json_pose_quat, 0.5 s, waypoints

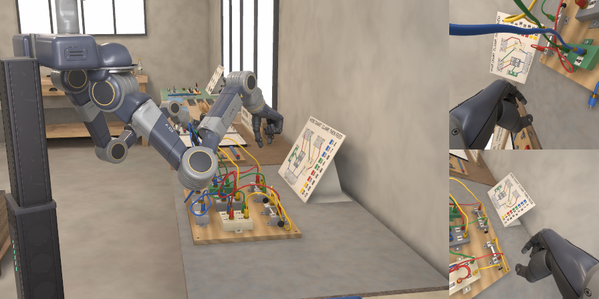R 547 -246 1169, 8 5 -100, 97 22 8, 14, tips 15 26 124, 15 67 125, 6 43 74, -10 40 66, -22 39 59. L 641 304 1027, 36 42 -83, -80 60 -4, 14, tips 14 -26 124, 15 -66 125, 6 -44 74, -10 -40 66, -21 -39 60. Base. Camera -352 -1451 1524, 51 82 -25, 85 -53 -1
{"right": {"position": [0.547, -0.246, 1.169], "rotation": [0.014, 0.624, 0.780, 0.043], "gripper": 0.014, "thumb": [0.015, 0.026, 0.124], "index": [0.015, 0.067, 0.125], "middle": [0.006, 0.043, 0.074], "ring": [-0.010, 0.040, 0.066], "little": [-0.022, 0.039, 0.059]}, "left": {"position": [0.641, 0.304, 1.027], "rotation": [0.265, -0.435, 0.853, 0.111], "gripper": 0.014, "thumb": [0.014, -0.026, 0.124], "index": [0.015, -0.066, 0.125], "middle": [0.006, -0.044, 0.074], "ring": [-0.010, -0.040, 0.066], "little": [-0.021, -0.039, 0.060]}, "base": [0.000, 0.000, 0.000]}

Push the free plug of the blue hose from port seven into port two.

{"right": {"position": [0.546, -0.247, 1.169], "rotation": [0.015, 0.624, 0.780, 0.044], "thumb": [0.015, 0.026, 0.125], "middle": [0.006, 0.043, 0.073], "ring": [-0.010, 0.040, 0.065], "little": [-0.021, 0.039, 0.059]}, "left": {"position": [0.591, 0.267, 0.994], "rotation": [0.186, -0.565, 0.793, 0.129], "gripper": 0.013, "little": [-0.021, -0.039, 0.059]}}
